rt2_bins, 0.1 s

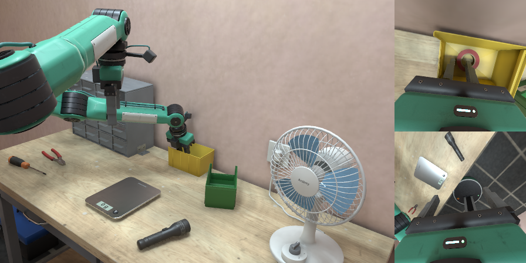R 565 49 409, 0 0 -100, 0 -100 0, 110. L 800 528 46, 23 24 -94, 72 -70 -1, 26. Camera 644 -815 713, 14 91 -38, 99 -13 4

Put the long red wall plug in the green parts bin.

0 128 128 128 128 128 128 0 128 128 143 128 128 128 194
